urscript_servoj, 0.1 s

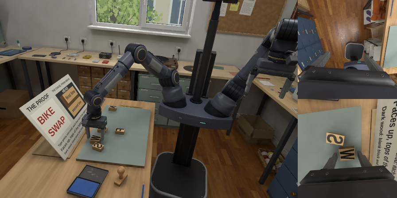R joints 19 47 -19 69 -4 54 -39, 522 -475 46, 0 0 -100, 19 -98 0, 64. L joints -16 15 0 70 -20 101 13, 443 219 414, 0 0 -100, 0 -100 0, 110. Torso joints 574. Base. Camera 1176 -52 667, -87 -21 -45, -28 96 8
servoj([0.3276, 0.8283, -0.3258, 1.2126, -0.0761, 0.9445, -0.6833]) # right
rq_move(106) # right
servoj([-0.2859, 0.2565, -0.0040, 1.2169, -0.3408, 1.7581, 0.2331]) # left
rq_move(0) # left
set_torso([0.574])
set_base([0.000, 0.000, 0.0000])

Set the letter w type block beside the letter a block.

rq_move(148) # right
set_base([0.000, 0.000, -0.0001])
